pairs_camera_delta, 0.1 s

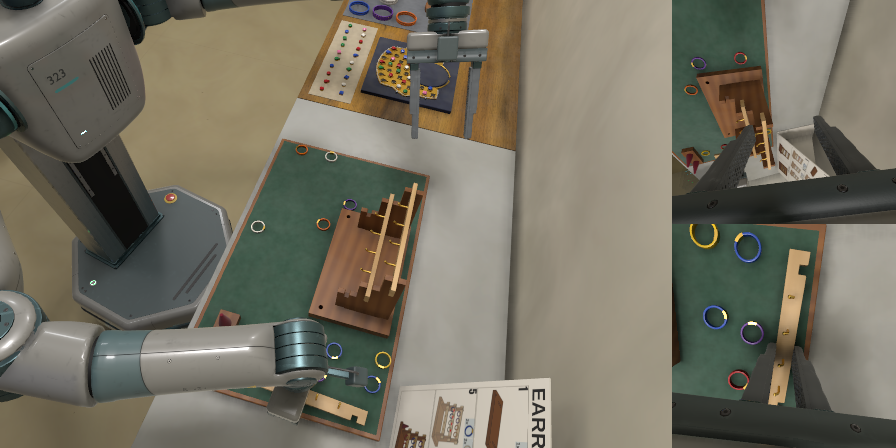R -66 300 755, -7 53 84, -32 79 -53, 23. L 191 -169 773, 4 92 40, 99 3 -17, 82. Base. Camera 828, 7 -53 -84

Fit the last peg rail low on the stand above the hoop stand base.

R: position x=+0 y=-3 z=-6 rotation rx=+0.0 ry=-0.1 rz=+0.1 grip=-23 | L: position x=+0 y=+0 z=+0 rotation rx=-0.1 ry=+0.0 rz=+0.0 | base forward=+0 left=+0 turn_left=+0.0
